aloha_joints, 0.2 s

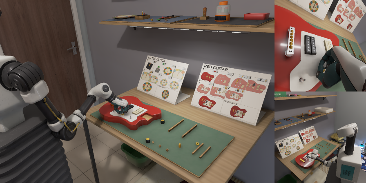R joints 15 1 97 -26 -85 47, 498 -295 833, 0 0 -100, 64 -77 0, 0, tips 19 43 103, 19 53 106, 6 45 62, -10 43 56, -22 42 51. Torso joints 348. Base. Camera -480 -915 1504, 81 42 -41, 43 -90 -8
[0.263, 0.010, 1.694, -0.461, -1.478, 0.820, 0.00, 0.019, 0.043, 0.103, 0.019, 0.053, 0.106, 0.006, 0.045, 0.062, -0.010, 0.043, 0.056, -0.022, 0.042, 0.051, 0.348, 0.000, 0.000, 0.000]

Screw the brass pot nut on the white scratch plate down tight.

[0.334, -0.040, 1.569, -0.625, -1.595, 1.114, 0.00, 0.020, 0.052, 0.098, 0.022, 0.041, 0.099, 0.006, 0.045, 0.063, -0.011, 0.044, 0.055, -0.022, 0.042, 0.051, 0.348, 0.000, 0.000, 0.000]
